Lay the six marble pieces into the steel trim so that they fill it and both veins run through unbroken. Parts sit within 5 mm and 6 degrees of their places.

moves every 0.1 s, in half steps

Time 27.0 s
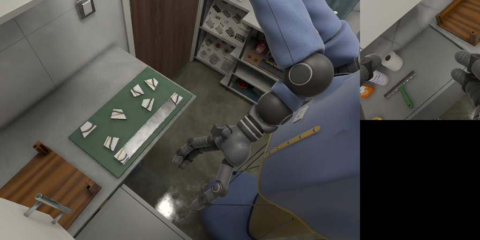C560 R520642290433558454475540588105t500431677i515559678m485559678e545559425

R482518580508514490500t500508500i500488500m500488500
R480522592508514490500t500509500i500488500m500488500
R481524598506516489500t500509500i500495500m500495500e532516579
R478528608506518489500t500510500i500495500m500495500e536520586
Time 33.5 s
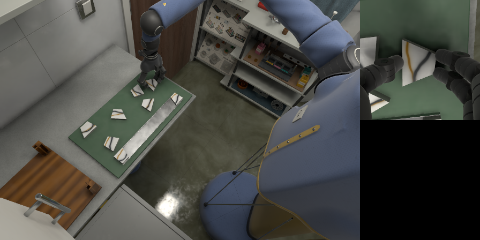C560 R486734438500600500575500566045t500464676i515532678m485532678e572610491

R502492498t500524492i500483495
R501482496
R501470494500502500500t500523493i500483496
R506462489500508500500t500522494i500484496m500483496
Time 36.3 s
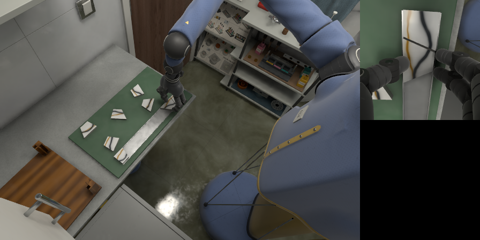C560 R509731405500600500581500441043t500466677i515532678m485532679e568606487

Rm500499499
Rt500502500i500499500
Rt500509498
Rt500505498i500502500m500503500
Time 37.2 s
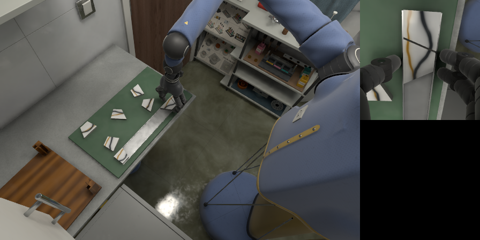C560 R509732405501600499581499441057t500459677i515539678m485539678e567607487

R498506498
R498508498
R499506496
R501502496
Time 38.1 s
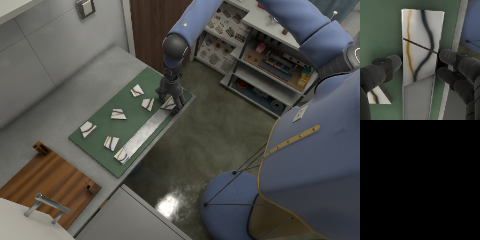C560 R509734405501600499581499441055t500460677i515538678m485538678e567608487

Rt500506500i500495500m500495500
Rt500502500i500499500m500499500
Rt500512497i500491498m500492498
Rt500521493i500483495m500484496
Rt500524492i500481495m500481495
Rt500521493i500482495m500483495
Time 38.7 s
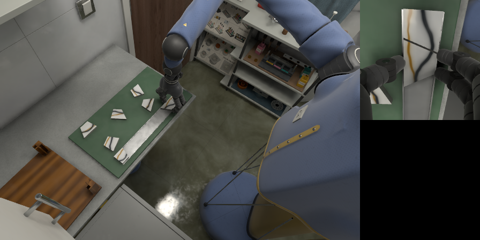C560 R509734405501600499581499441044t500467676i515533678m485533678e567608487

Rt500521493m500482495
R504498499m500483496
Rt500520494i500483496
Rm500484496
Ri500484496
Rt500519494m500485496
Rt500517495i500486497m500486497
Rt500508498i500494499m500494499
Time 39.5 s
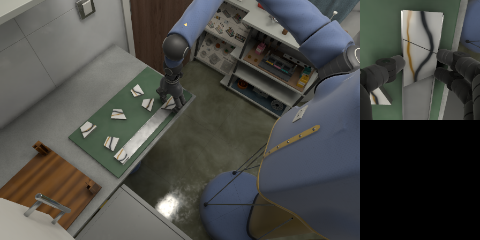C560 R509734405501600499581499441044t500466676i515533678m485533678e567608487

R502494498t500499500i500501500m500501500
Rt500498500i500502500m500502500
R501494496t500498500i500503500m500503500
R501486496t500497500i500504500m500504500
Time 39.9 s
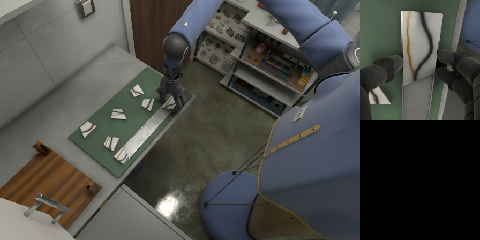C560 R510733405501600499581499441049t500463676i515535678m485535678e567608487

R500476498t500490500i500509500m500509500
R495466497500502500500t500491500
R485460493500506500500e499462487
R464462488500516500500e485442468
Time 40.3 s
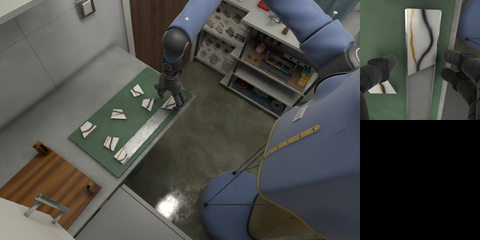C560 R507726405500600499579499438066t500454676i515544678m485544678e568603486

R439468480502528500500e470458461
R416480473502540500500e453492455
R396490471500548500500e441514450
R386496471500552500500e436522445
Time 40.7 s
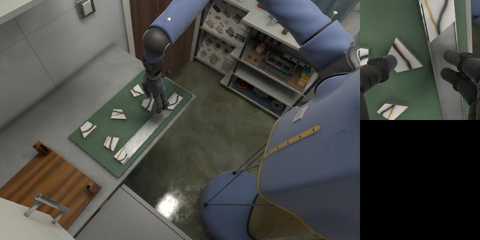C560 R488723400501600499556499417067t500454676i515544678m485544678e558598475

R386498469500552502500e434526438
R385502464502552502500
R385508464502554502500e432526426
R394516469502550502500e438510419
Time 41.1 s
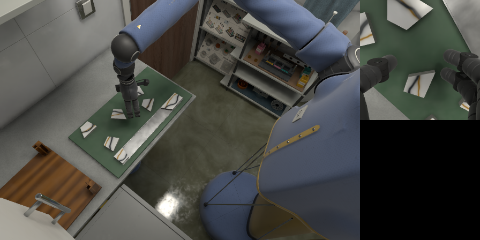C560 R463725393501600499520498402067t500454676i515544678m485544678e544603461

R406520473501544504500e446514427
R431520481501532504500e459524446
R457518489502520502500
R479510493502510502500
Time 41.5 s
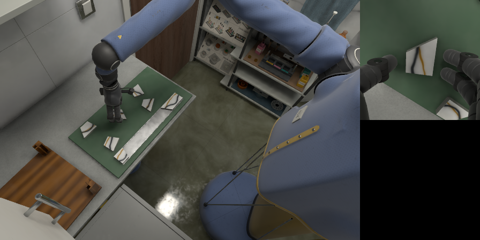C560 R450729389501600499499499400067t500454676i515544678m485544678e535606448

hold
hold
R500504498t500502500i500498500m500499500
R500514498500498502500t500505500i500495500m500495500
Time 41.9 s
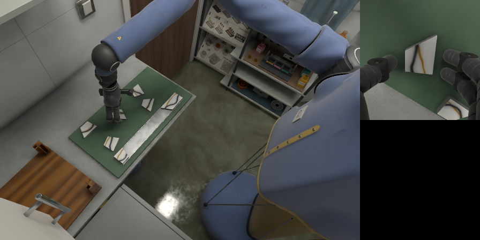C560 R449730389500600499499499400066t500455676i515543678m485544678e534607447

R500520498
R500518498i500497500m500497500
R501514496t500510498i500492499m500492499
R501508496t500504500i500497500m500497500
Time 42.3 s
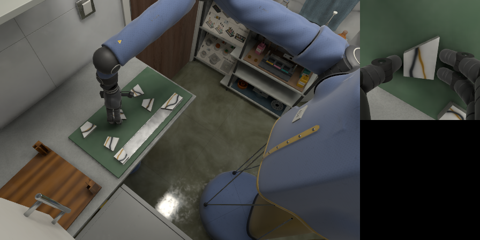C560 R449734389499600499500499400051t500463676i515536678m485537678e534610448

Rt500499500i500501500m500501500
Rt500495501
hold
hold
Rt500504500i500496500m500496500
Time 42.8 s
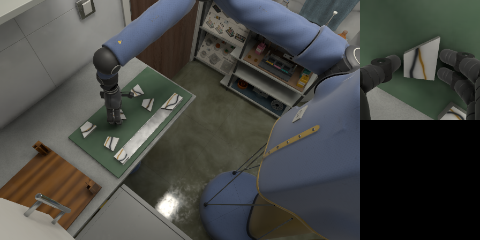C560 R449734389499600499500499400057t500459676i515538678m485539678e534610448

Rt500505500i500495500
Rt500505500m500496500
Rt500505500i500495500m500496500
Rt500504500i500501500m500496500
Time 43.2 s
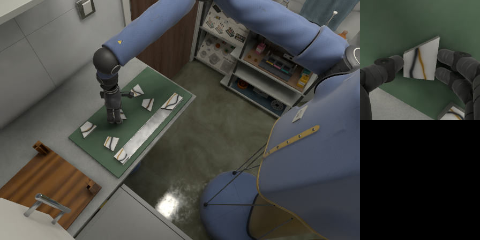C560 R449734389499600499499499400047t500464677i515534678m485534678e534610448

Rt500501500i500499500m500501500
Rt500510497i500492498m500493498
Rt500520494i500484496m500485496
Rt500526491i500479494m500480495
R502490498t500524492i500480495
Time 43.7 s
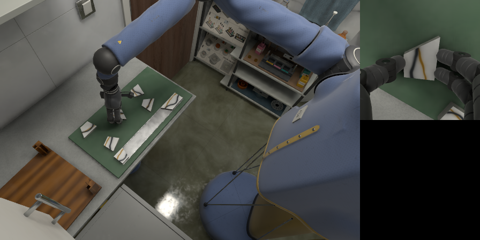C560 R449734389499600499500499400044t500467676i515533678m485533677e534610448

R502480498t500524492
R505470497500498500500t500523493i500481495m500482496
R513464497500494500500t500522493i500482495m500483496
R539462500500480500500t500521494i500483496m500484496
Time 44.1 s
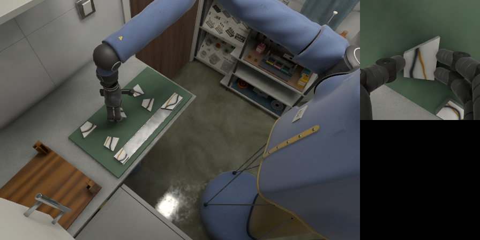C560 R450729389499600499502499400044t500467676i515533678m485533678e535607449

R567466504500466500500t500520494i500484496
R595476506500452498500m500485496e543458546
R616488505500440498500t500519494
R626498505500434498500i500485496
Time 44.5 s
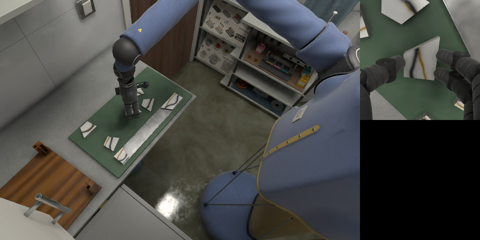C560 R468725391499600499534500406044t500466676i515533678m485533678e545598459

R626508505500434498500
R620516506500436498500e545484547
R607518505500442498500e538488539
R580514501500458498500e527496528
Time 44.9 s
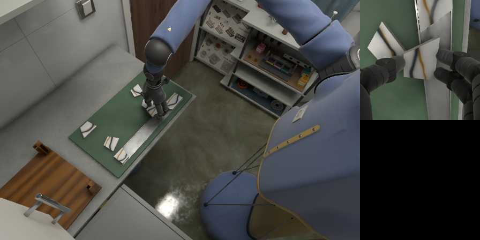C560 R493727393499600499573501431044t500466676i515533678m485533678e555593470

R551512501500472498500e515500516
R523506499e508502510
R507500497498496498500
hold
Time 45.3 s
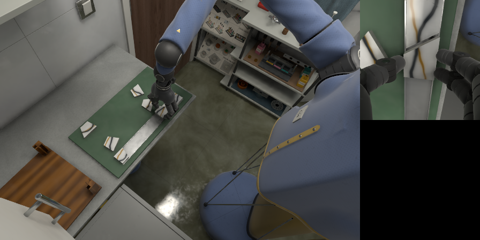C560 R500729393499600499581500441044t500466676i515533678m485533678e557593472

hold
R503502497
R505508497500502500500
R503512497
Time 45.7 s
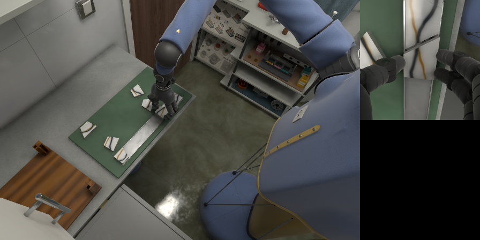C560 R500730393500600499581499441044t500466676i515533678m485533678e557594472

R500512498
R500510498
R502508498
R504506499
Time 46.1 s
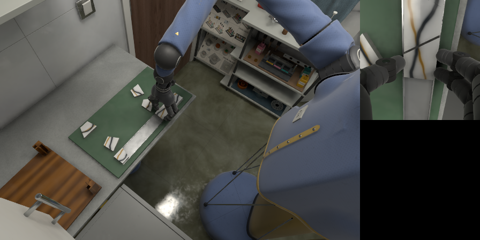C560 R501733393500600499580499441044t500466676i515533678m485533678e556596472

R504504499
hold
R502500498
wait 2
Rt500510498i500492499m500493499
R502498498t500501500i500499500m500499500
Rt500499500i500501500m500501500
R500496498t500498500i500503500m500503500
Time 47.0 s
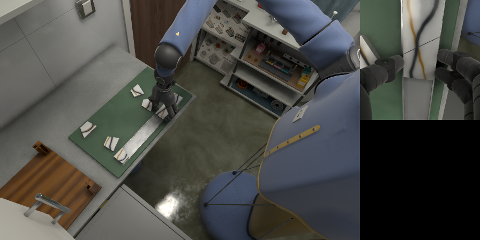C560 R501734394500600499580499441048t500464677i515534678m485534678e556597473

R500486498t500497500i500504500m500504500
R500474498502502500500t500492500i500508500m500508500
R498464500502506500500t500491500i500508500m500508500
R491462502500514500500
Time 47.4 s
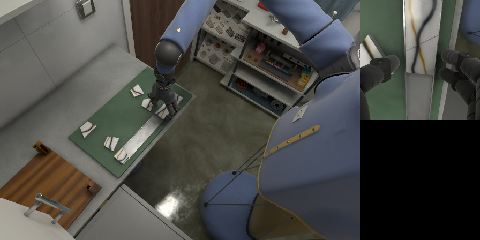C560 R500728394499600499578500438063t500456677i515542678m485542678e557594473

R481466512500530500500e511490506
R472474525500548500500i500502500e510496508
R462484535500568500500t500499500m500501500e508510512
R452492543500584500500
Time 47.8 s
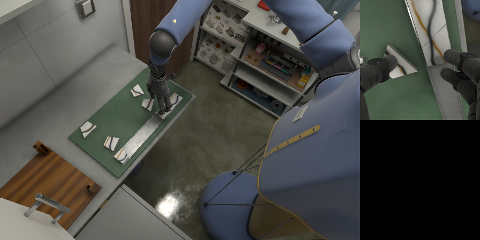C560 R495724399499600499554500416067t500455677i515544678m485544678e560593474

R447498546500592498500
R445500547502596500500e496532509
R445498547502596500500e494530507
R447498546502594500500e494534507
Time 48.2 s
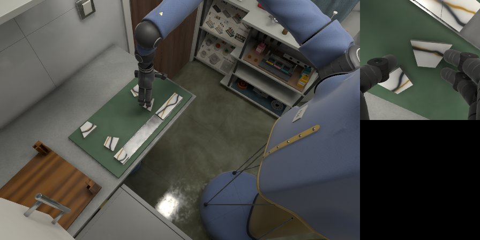C560 R483724410500600499487499401067t500454677i515544678m485544678e559599477

R449504544502594500500e492538507
R449510546502594502500e491540504
R455516539502580502500e490530500
R465518531502564500500e486508489
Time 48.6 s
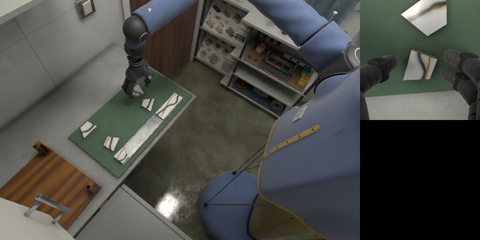C560 R471727420500600499425500434067t500454676i515544678m485544678e557606477

R475516519502544500500e487500487
R486510509502526502500e493506494
R493504503500512502500
R500500502
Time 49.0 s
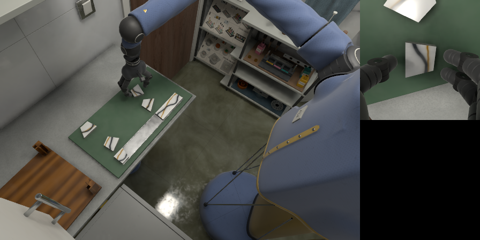C560 R468730423500600499414500448067t500454676i515544678m485544678e556606476

hold
R503498497502500500500
hold
hold
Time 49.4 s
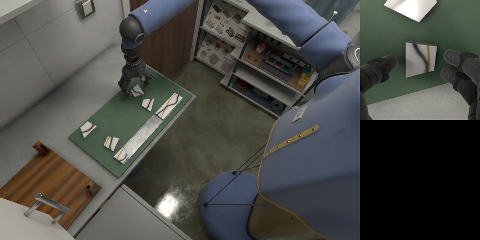C560 R468730423500600500414500448067t500454676i515544678m485544678e556606475

R498504498t500504500i500496500m500496500
R498512498t500505500i500495500m500495500
R501516496t500501500i500499500m500499500
R501516496t500507499i500495499m500495499
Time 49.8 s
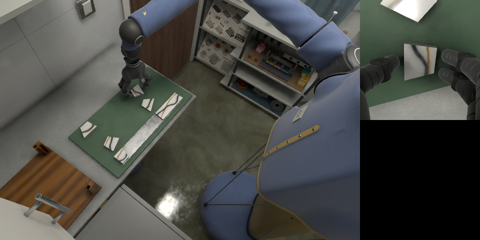C560 R468733423500600500414500448061t500457677i515541678m485541678e555607475

R500512498t500502500i500498500m500498500
R500506498500500502500t500506499i500495499m500495499
R500502498t500499501i500500501m500500501
hold
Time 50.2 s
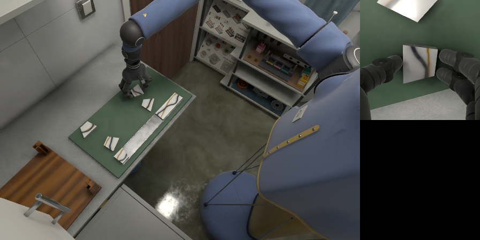C560 R467734423499600499414499448053t500462676i515538678m485538678e555609476

Rt500497501
Ri500502500m500501500
Rt500504500i500496500m500496500
Rt500505500i500495500m500495500
hold
R501500496t500506500i500495500m500495500
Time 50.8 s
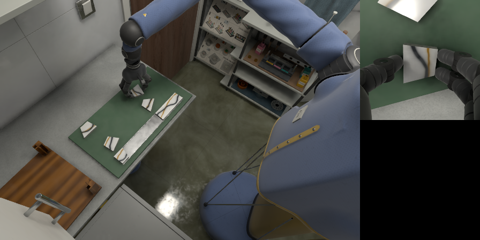C560 R468734423499600499414499448049t500463677i515534678m485534678e555609476

Rt500506498i500496499m500496499
Rt500516495i500489497m500489497
R501498496t500525492i500482495m500482495
R503490497t500524492
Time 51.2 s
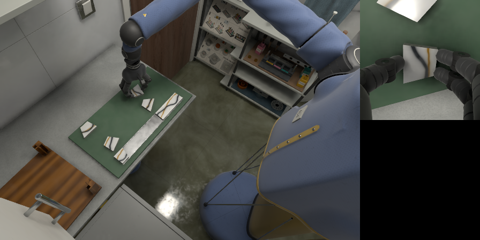C560 R467734423499600499414499448044t500466676i515533678m485533678e555609476

R503482497i500481495m500481495
R501470496500498500500t500523493i500482495m500482495
R504462493500492500500t500522493
R510460482500478500500t500521494i500483496m500483496e502470492
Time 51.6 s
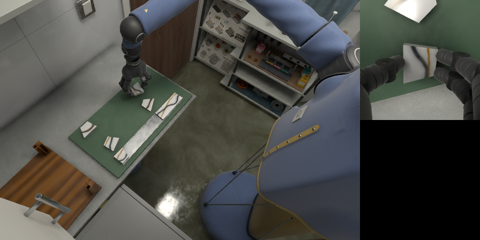C560 R468728422499600499417499445044t500466676i515532678m485532678e556606476

R517466467500460498500
R527474451500438498500i500484496m500484496
R536486440500420500500
R542494431500408500500t500520494e492468480
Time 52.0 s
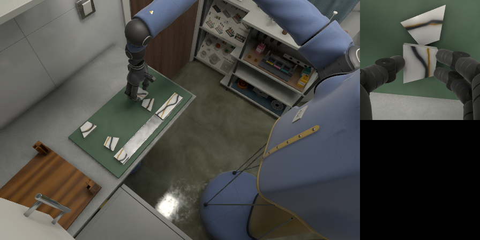C560 R473725413499600499446499416044t500466676i515532678m485532678e556599473

R543496427500404500500i500485496m500485496e488466473
R543496424500400500500t500519494e485468468
R543498425500400498500t500519495e485470468
R543502425500400498500e481474465
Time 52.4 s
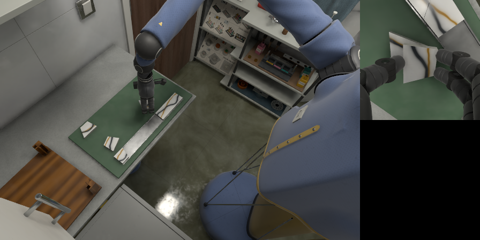C560 R484725396500600500525500403044t500466676i515532678m485532678e553591467

R543506427500402498500e479480465
R539512435498414500500e481486467
R532516448498430500500
R522514464500452500500
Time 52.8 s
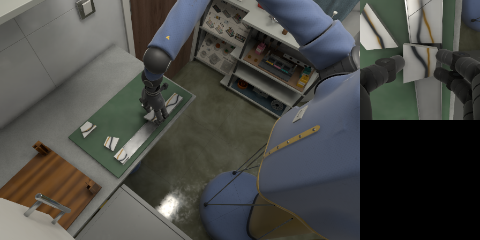C560 R491728384500600500575500434044t500466676i515532678m485532678e549587459

R513510478500470500500
R506504489t500518495i500486497
Rm500486497
R501496496
R501496496500500500500
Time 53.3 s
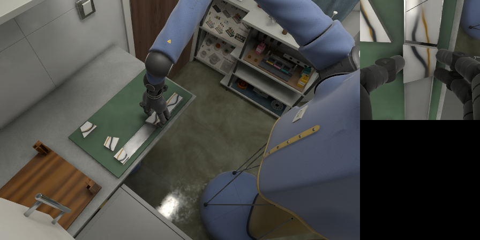C560 R492729382500600500580500441044t500466676i515532678m485533678e548587458

hold
R502504498
R502510498
R503512497
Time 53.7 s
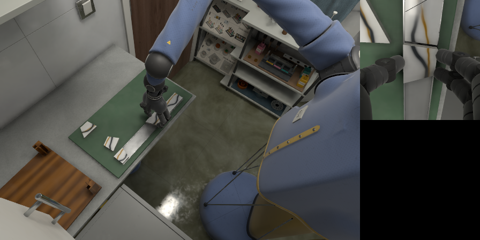C560 R493731382500600500581500441044t500466676i515532678m485533678e548588458

R501510496500498500500t500517495i500487496m500487496
R500510498
R502508498
R504506499
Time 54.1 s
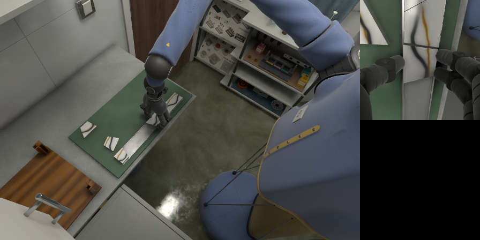C560 R493733382500600499581500441044t500466676i515532678m485532678e547590458

R502504498t500518495i500486497m500486497
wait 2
Rt500514496i500489497m500489497
Rt500505499i500496499m500496499
R502496498t500499500i500501500m500501500
R502494498t500498500i500502500m500502500
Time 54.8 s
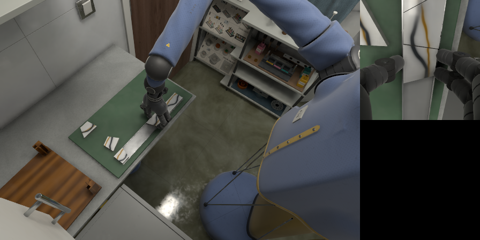C560 R493734383500600499581499441046t500464677i515533678m485533678e547590458

R501484496t500497500i500503500m500503500
R500476498t500496500i500504500m500504500e506484499
R496468507500494500500t500491500i500509500m500509500
R489466520500486500500i500508500m500508500
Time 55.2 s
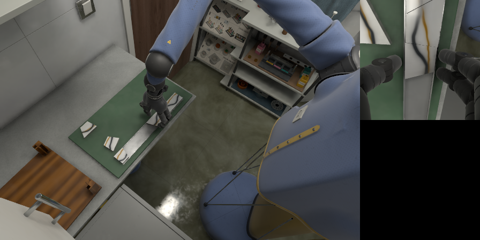C560 R493730383500600499582500443057t500459677i515538678m485538678e548587458

R478472544500474500500i500506500m500506500
R469486565500462498500
R465502574500456498500e515492514
R466512572500456500500e510498510
